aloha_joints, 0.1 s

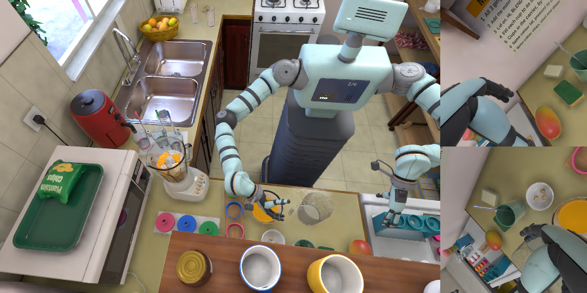R joints 53 57 -38 73 -83 82 -97, 565 -202 1219, 12 99 5, 15 3 -99, 81, tips 13 -26 94, 18 104 94, 3 104 96. L joints 82 50 -65 103 89 -99 100, 526 110 1221, 0 0 -100, -100 0 0, 81, tips 13 10 103, 18 -89 104, 3 -90 105. Torso joints 415. Base. Camera 813 -363 2026, -51 -10 -85, -13 99 -5
[1.430, 0.880, -1.130, 1.797, 1.559, -1.724, 1.751, 1.00, 0.013, 0.010, 0.103, 0.018, -0.089, 0.104, 0.003, -0.090, 0.105, 0.927, 0.991, -0.660, 1.279, -1.454, 1.424, -1.694, 1.00, 0.013, -0.026, 0.094, 0.018, 0.104, 0.094, 0.003, 0.104, 0.096, 0.415, 0.000, 0.000, 0.000]

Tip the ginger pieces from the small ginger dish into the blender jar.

[1.430, 0.880, -1.130, 1.798, 1.560, -1.725, 1.752, 1.00, 0.013, 0.010, 0.103, 0.018, -0.089, 0.104, 0.003, -0.090, 0.105, 0.846, 0.958, -0.592, 1.276, -1.364, 1.365, -1.512, 1.00, 0.013, -0.026, 0.094, 0.018, 0.104, 0.094, 0.003, 0.105, 0.095, 0.415, 0.000, 0.000, 0.000]
